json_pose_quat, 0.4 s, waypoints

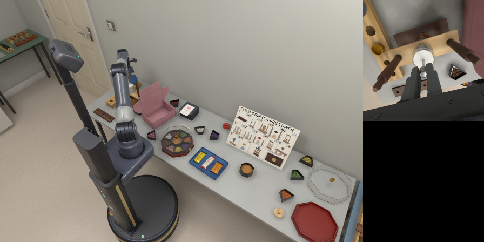R 521 445 296, 1 0 -100, -3 -100 0, 13. Base. Camera -493 -825 1476, 54 41 -73, 57 -82 -4
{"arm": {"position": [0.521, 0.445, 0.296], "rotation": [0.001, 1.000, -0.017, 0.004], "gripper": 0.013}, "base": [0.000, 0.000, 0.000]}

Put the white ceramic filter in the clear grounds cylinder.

{"arm": {"position": [0.520, 0.445, 0.286], "rotation": [0.003, 1.000, -0.012, 0.003], "gripper": 0.000}, "base": [0.000, 0.001, 0.000]}
